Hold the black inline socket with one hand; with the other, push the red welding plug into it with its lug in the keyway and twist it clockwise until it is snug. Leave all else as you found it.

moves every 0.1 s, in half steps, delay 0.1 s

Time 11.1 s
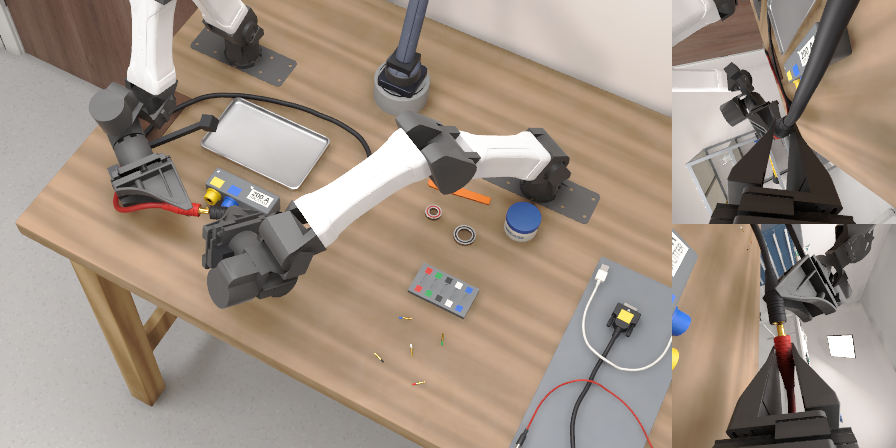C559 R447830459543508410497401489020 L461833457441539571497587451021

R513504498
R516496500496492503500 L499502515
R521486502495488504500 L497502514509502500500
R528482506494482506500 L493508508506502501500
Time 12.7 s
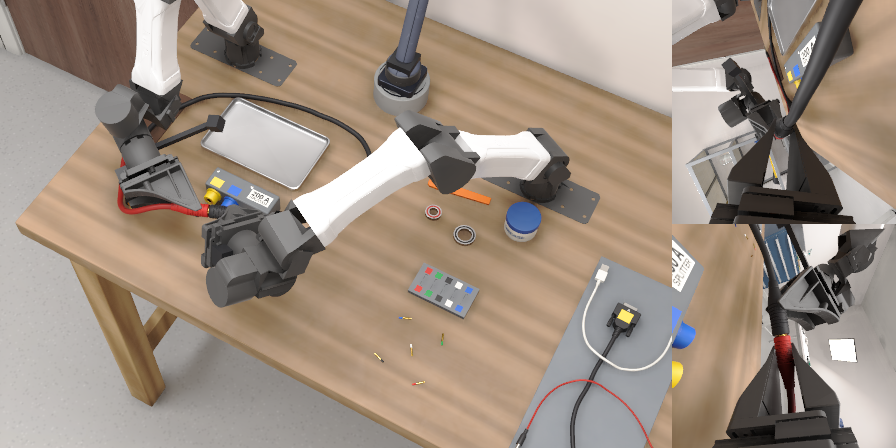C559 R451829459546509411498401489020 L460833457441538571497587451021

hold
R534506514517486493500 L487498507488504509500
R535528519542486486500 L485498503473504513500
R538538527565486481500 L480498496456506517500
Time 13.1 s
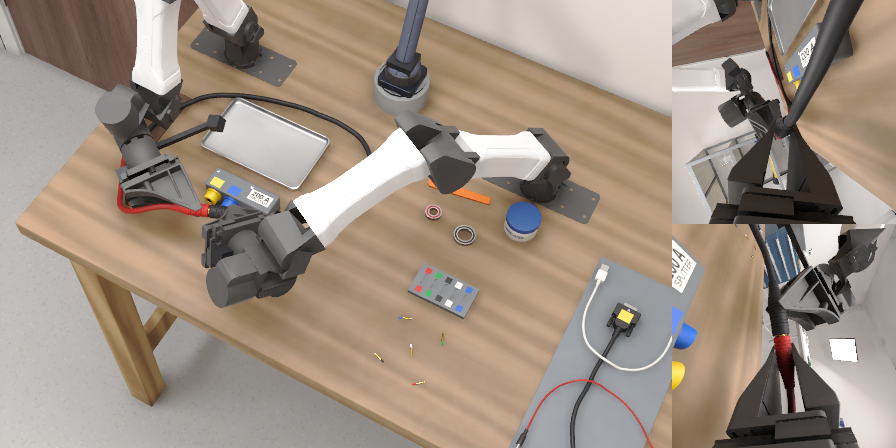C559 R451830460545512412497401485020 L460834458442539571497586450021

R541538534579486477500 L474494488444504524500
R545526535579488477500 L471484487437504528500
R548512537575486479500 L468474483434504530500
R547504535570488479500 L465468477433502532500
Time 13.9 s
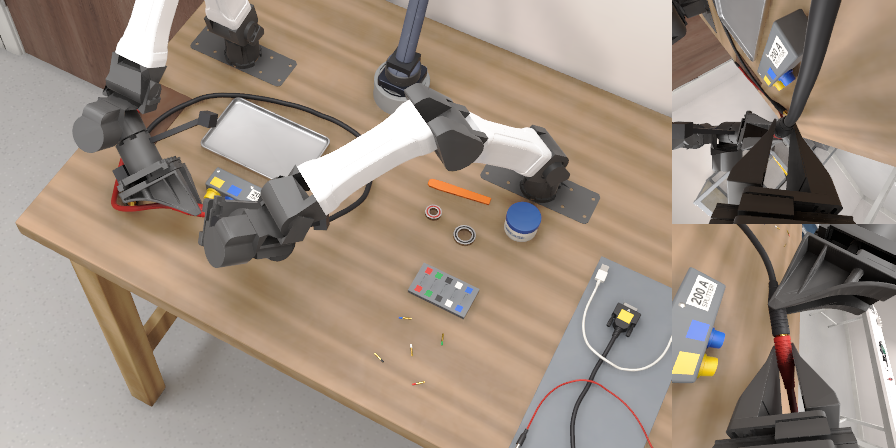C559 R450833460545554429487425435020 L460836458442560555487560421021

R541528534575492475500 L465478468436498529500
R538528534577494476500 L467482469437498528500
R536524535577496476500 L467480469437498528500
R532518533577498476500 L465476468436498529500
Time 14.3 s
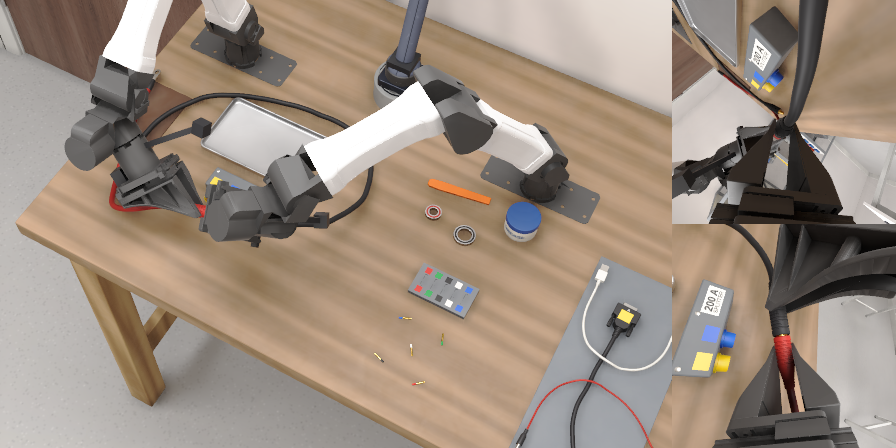C559 R450836459548569446482447417020 L460838457440568542484542410020

R532516533576498477500 L468476467437498528500
R532516533576498477500 L468476467437498528500
R534516534577500476500 L467478469439500529500
R532516533576500477500 L468478471439500529500
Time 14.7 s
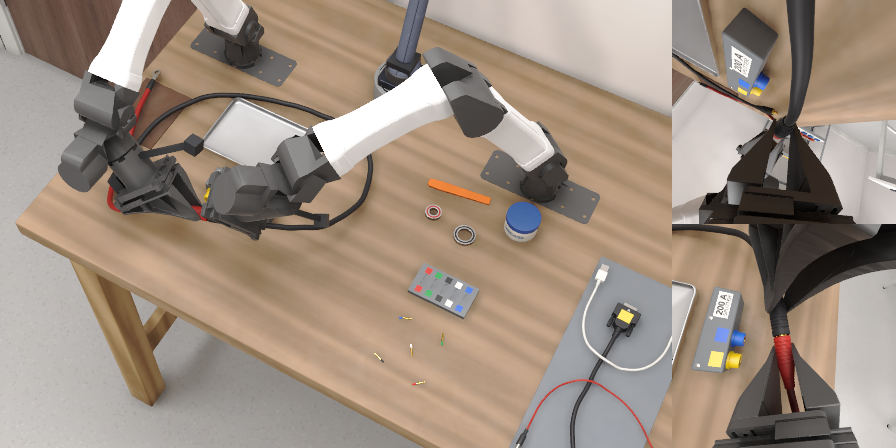C559 R449838459551578465479472406020 L460839456437572527481520404020

R531514531576500477500 L469478474442500528500
R529512530570500479500 L471474478446502528500
R529512527563502480500 L473472479450504525500
R528510529558504481500 L475470484456506522500
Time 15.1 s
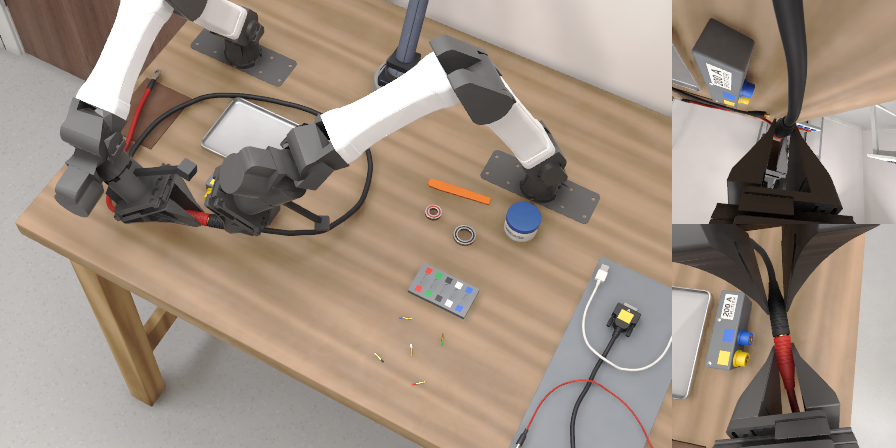C559 R449840458555582483480494402020 L460841455433573513482501402020

R525508529552508483500 L474466488462508520500
R525506529 L475464491467510519500
R523504528 L476460494
L478458495
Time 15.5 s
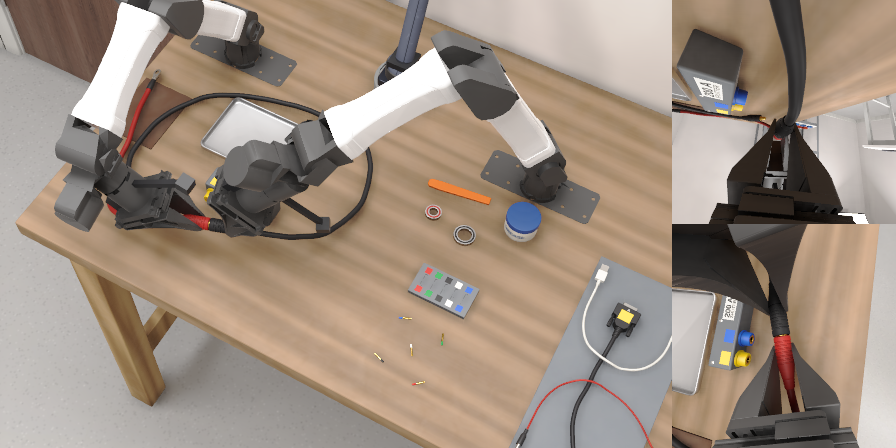C559 R450842458556582491480503402020 L460843454433574508482494402021

hold
hold
R514496517517506493500 L488482496489506508500
R502494508503502499500 L504506497501500498500
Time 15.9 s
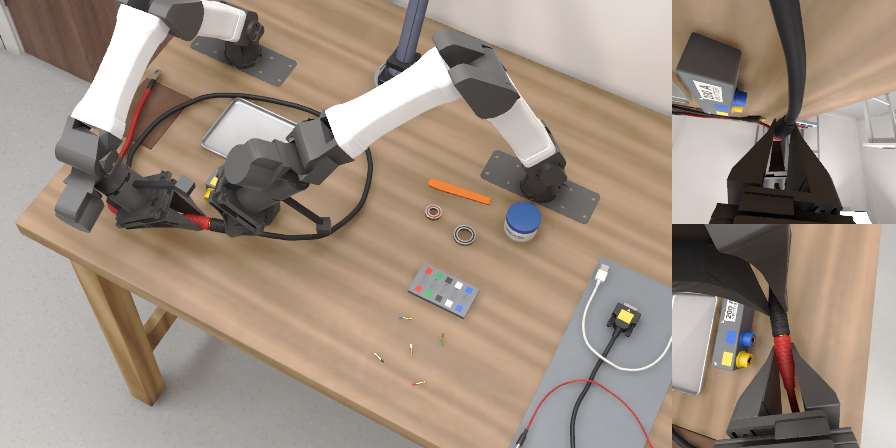C559 R450842458556582491479504402020 L461843454433574507482493402020

R488496501495500504500 L522524498507496488500
R476500498493500510500 L538536500510494478500
R475502500492500511500 L543538500511494476500
R478502502494500511500 L536536506510496478500
R476508503500498504500 L508528507509502487500
R469514503505496503500 L475522505507508495500
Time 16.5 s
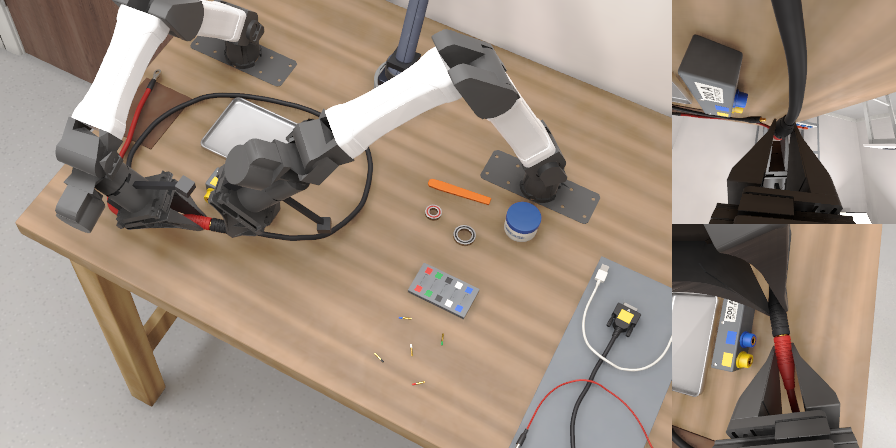C559 R449842458556582491478504402020 L461844454434575507482494402020

R443524492505498503500 L444528495507512499500
R424538481504500505500 L423540486506514501500
R422552476499502506500 L416548482506514506500
R431560476496502507500 L424550484505512507500
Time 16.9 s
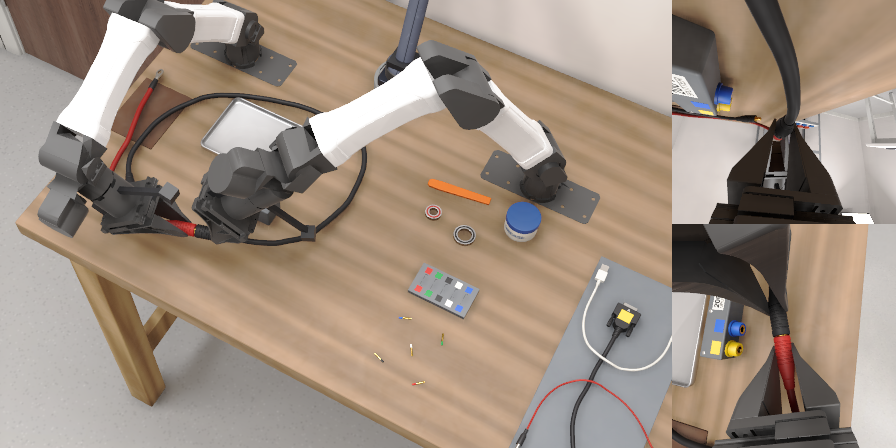C559 R440845455555583489476504403020 L451846450433574509480493402020

R457558488497500505500 L451552494
R476550494498498504500 L475552500505506503500
R488536496499498502500 L489540503504504500500
R494524499 L495528504
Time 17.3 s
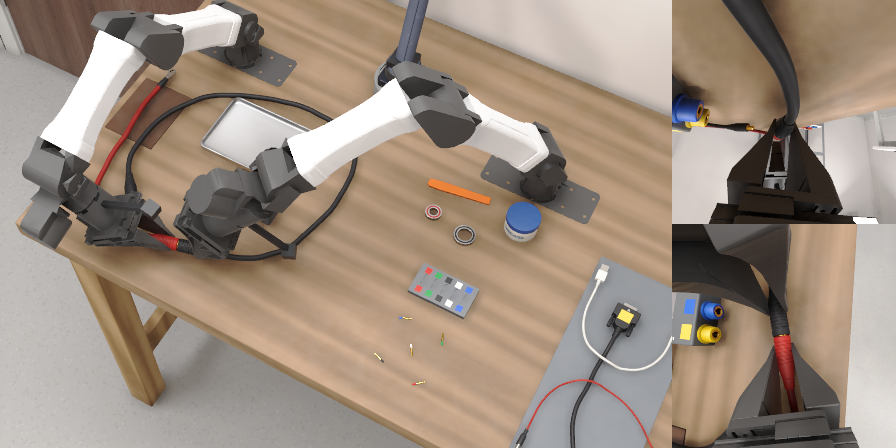C559 R435852454554583489474504404020 L447853449433573511478494403020

R497516501501496503500
R497514501
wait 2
R498526499501498503500 L495524504506502501500
R501536498503500504500 L493528505505500503500
R501544498 L494536506
R502548501504500505500 L496542507
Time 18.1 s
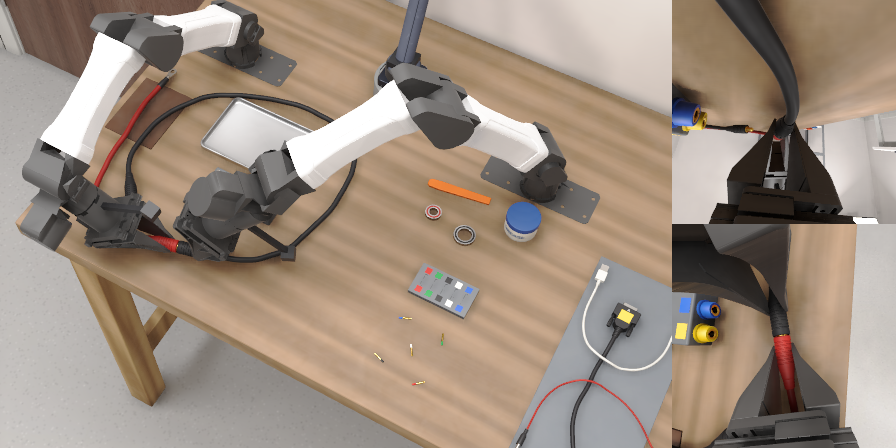C559 R435852453554583489474504404020 L447854449433573511478494403020

R501544503 L499540506
R501538503505500503500 L501536507506500501500
L503532506507500499500
R503534504506500501522 L503532506507500499521
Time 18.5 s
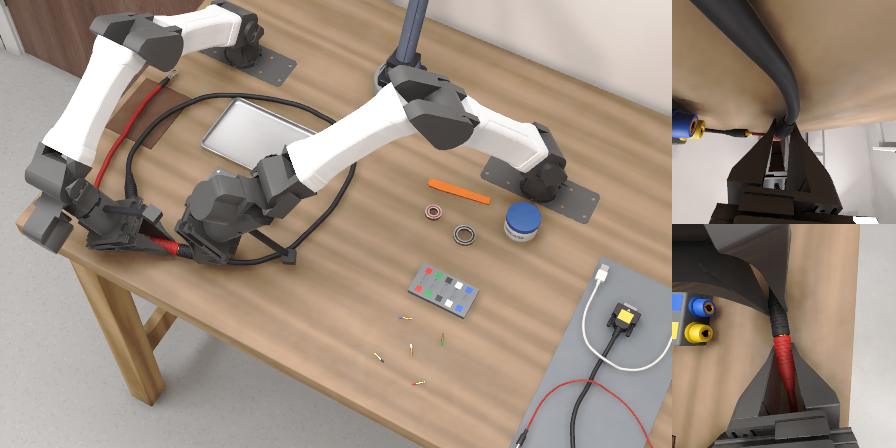C559 R436855453554583489474504404020 L447856449432573511478494403020

hold
hold
hold
R503522506 L509528512
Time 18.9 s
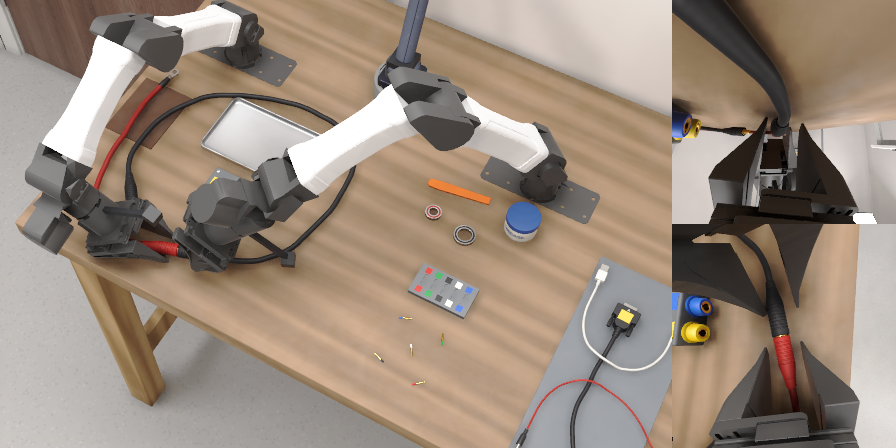C559 R435855453554584489474504404042 L446856448431571511479494403041

R496496512504498502500 L515504510505502496500
R488462518501496503500 L520476509503504499500
R481434519495494502500 L520442504500506509500
R475410516486494501500 L518410501496506520500
R467400510475494505500 L515386497493506530500
R465402506468496508500 L505370491490506540500
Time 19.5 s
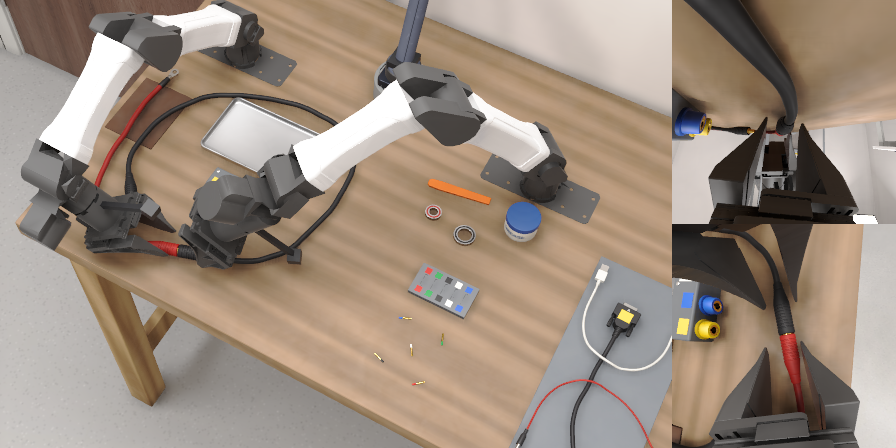C559 R433850455554583488476502403042 L450852449430571512477494403041

R467406503463496510500 L499368486489504546500
R470414500462496511500 L501378485489504546500
R472418505457496513500 L517390489490502547500
R471422512454496514500 L536400492491500545500
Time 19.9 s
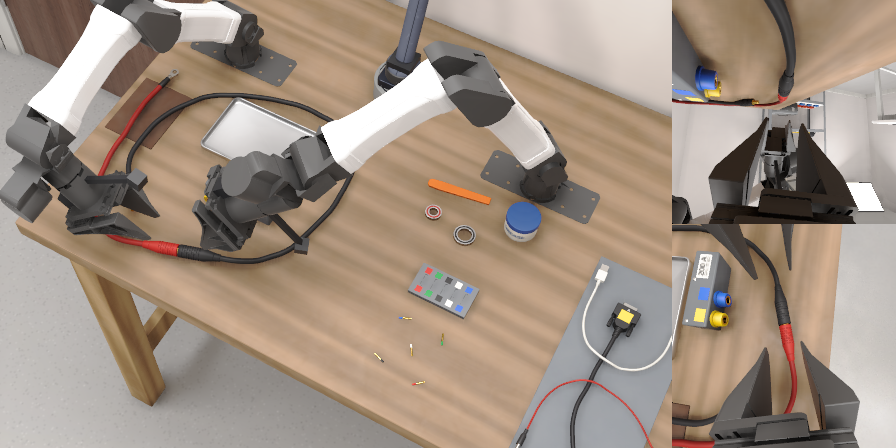C559 R428839456550584477477487404042 L452837448419558510479486403041

R473430517458498511500 L546420495495500538500
R477438517466500509500 L544438499
R487454511477500506500 L530456500499500518500
R498470508487500502500 L519476503501500510500
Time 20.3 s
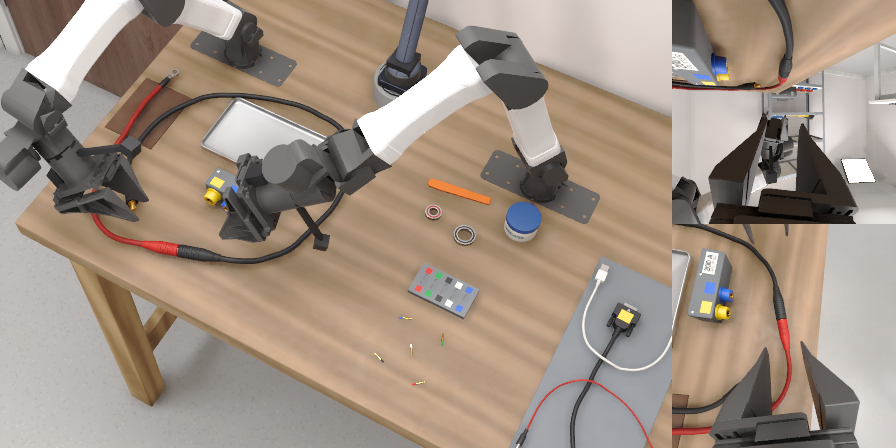C559 R425831459546582465477473406042 L460831448413548508481482403041

L510486503503500504500
hold
L505486503
hold
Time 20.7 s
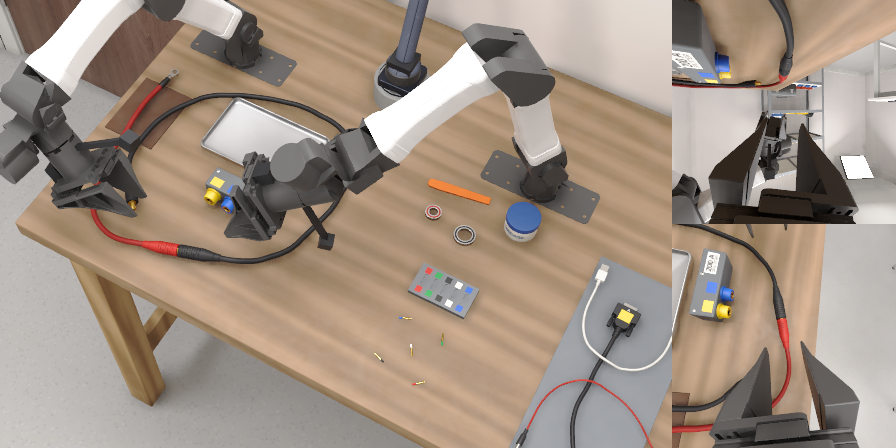C559 R425831460546581465477473407042 L461831448413548508481482403041

hold
hold
hold
hold
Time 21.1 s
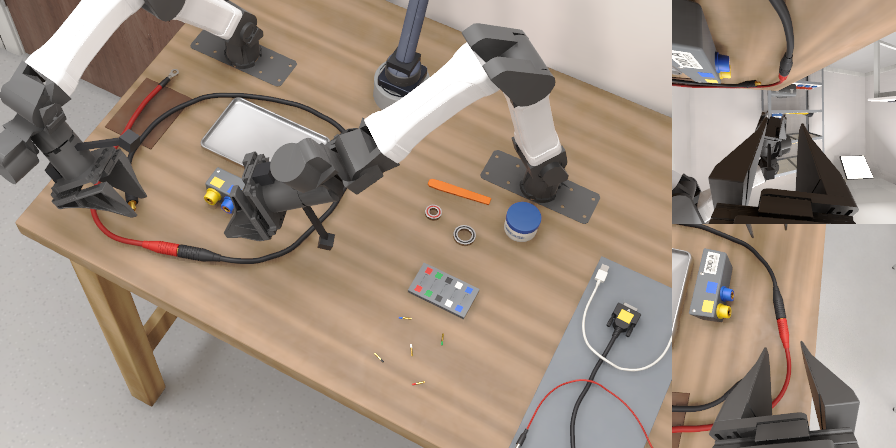C559 R425831460546581465477473407042 L461831448413548508481483403041

hold
hold
hold
hold
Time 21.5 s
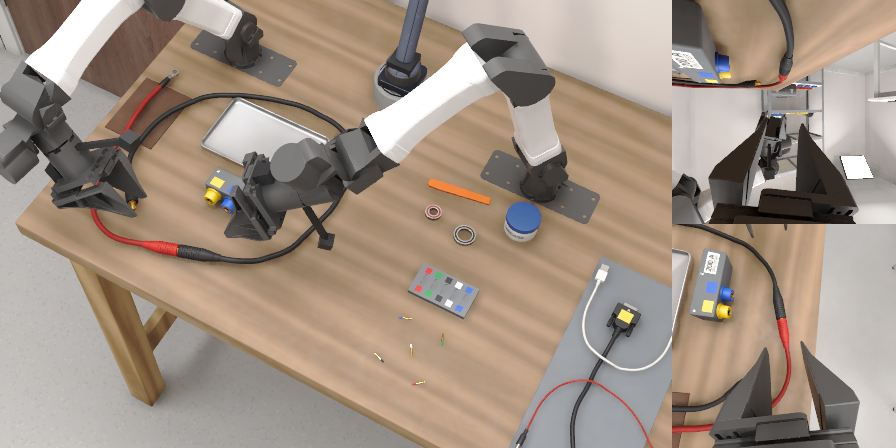C559 R425831460546581465477473407042 L461831448413548508482483403041

done
